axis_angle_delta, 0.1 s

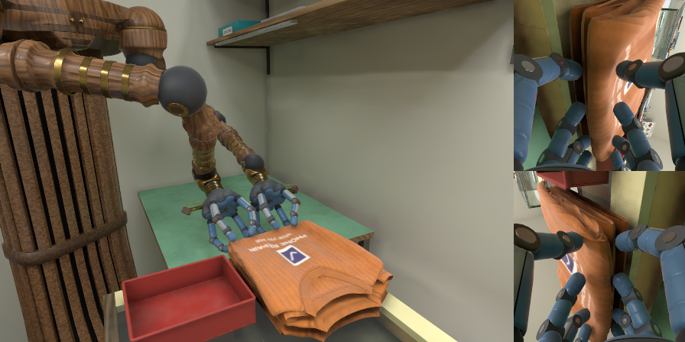R 506 125 936, 75 -44 -50, 8 81 -58, 60, tips 0 -40 179, 40 0 179, 0 40 179, -40 0 179. L 585 242 934, 66 -55 -50, 73 35 59, 60, tips 0 40 179, 40 -1 179, 0 -40 179, -40 0 179. Base. Camera 970 -569 1377, -48 83 -28, 87 49 -3

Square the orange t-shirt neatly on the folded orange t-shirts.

right position: 0.1 0.0 0.2; gripper: 6.0; thumb: 0.0 0.0 0.0; index: 0.0 0.0 0.0; middle: 0.0 0.0 0.0; ring: 0.0 0.0 0.0
left position: 0.0 0.0 0.2; gripper: 5.9; thumb: 0.0 0.0 0.0; index: -0.1 0.1 0.0; middle: 0.0 0.0 0.0; ring: 0.0 0.0 0.0
base: 0.0 0.0 0.0
